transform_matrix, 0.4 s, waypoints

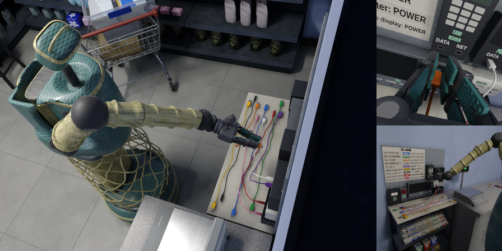R 876 -11 293, 95 -1 -32, -1 -100 0, 15. Base. Camera 1036 -681 1503, -31 46 -83, 92 35 -15
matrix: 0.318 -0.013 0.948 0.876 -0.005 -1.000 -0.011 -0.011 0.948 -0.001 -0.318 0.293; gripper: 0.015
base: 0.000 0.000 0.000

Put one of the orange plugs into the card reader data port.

matrix: 0.318 -0.013 0.948 0.929 -0.006 -1.000 -0.012 -0.012 0.948 -0.001 -0.318 0.297; gripper: 0.000
